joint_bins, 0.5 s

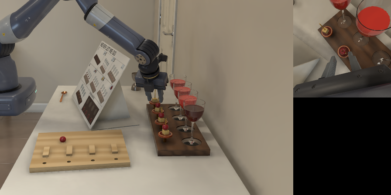R joints 16 60 63 36 57 78, 652 -57 932, 22 45 -87, 91 -42 1, 35. Torso joints 570. Base. Camera 500 -1331 1348, 9 95 -31, 100 -8 3

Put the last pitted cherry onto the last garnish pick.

141 129 108 100 198 49 82 128 128 128 128
